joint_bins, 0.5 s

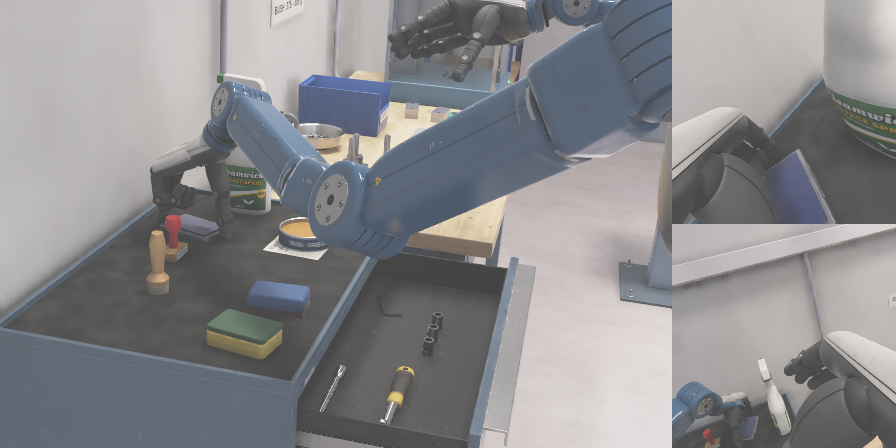R joints 56 37 -50 98 -105 40 -133, 828 -8 1302, -3 81 -58, 97 17 20, 136, tips 21 -15 175, 30 148 177, 6 149 178, -18 150 173, -40 147 146. L joints 49 15 -18 53 4 -67 35, 994 373 977, 0 -1 -100, -89 -45 0, 89, tips 21 9 176, 21 -141 178, 9 -62 106, -14 -57 94, -30 -56 85. Torso joints 574. Camera -553 1012 1631, 79 -49 -36, -50 -86 5

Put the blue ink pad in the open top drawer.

128 128 128 128 128 128 128 255 128 128 128 128 128 128 128 128 128 128 128 128 128 128 128 128 128 128 128 128 128 128 131 128 116 130 128 139 130 128 128 124 128 128 125 129 128 125 128
